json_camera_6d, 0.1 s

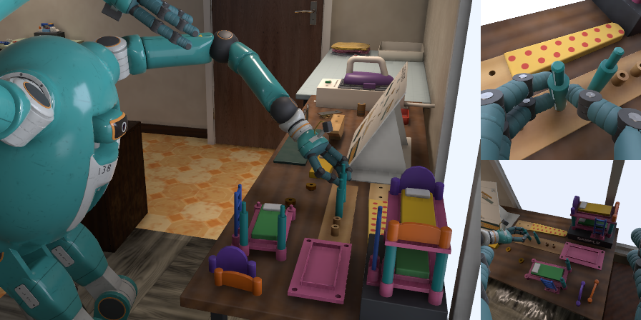R -93 -228 876, 86 41 31, 11 44 -89, 126, tips 0 -75 146, 12 74 147, -12 74 147. L 248 49 1273, 58 76 -30, -70 26 -67, 9, tips 0 12 143, 12 -14 146, -12 -13 146. Base. Camera 599, -1 -93 -37
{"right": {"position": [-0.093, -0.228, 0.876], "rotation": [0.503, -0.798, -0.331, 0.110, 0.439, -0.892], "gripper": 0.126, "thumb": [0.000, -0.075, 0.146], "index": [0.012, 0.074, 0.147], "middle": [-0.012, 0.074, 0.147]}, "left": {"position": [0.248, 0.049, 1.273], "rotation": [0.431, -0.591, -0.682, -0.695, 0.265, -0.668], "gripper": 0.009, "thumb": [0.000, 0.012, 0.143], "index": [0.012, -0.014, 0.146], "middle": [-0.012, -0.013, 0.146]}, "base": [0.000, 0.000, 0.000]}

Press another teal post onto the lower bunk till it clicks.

{"right": {"position": [-0.093, -0.228, 0.876], "rotation": [0.504, -0.798, -0.331, 0.110, 0.439, -0.892], "gripper": 0.126, "thumb": [0.000, -0.075, 0.146], "index": [0.012, 0.074, 0.147], "middle": [-0.012, 0.074, 0.147]}, "left": {"position": [0.248, 0.035, 1.267], "rotation": [0.430, -0.590, -0.683, -0.696, 0.265, -0.668], "gripper": 0.000, "thumb": [0.000, -0.022, 0.121], "index": [0.012, 0.017, 0.129], "middle": [-0.012, 0.016, 0.130]}, "base": [0.000, 0.000, 0.000]}
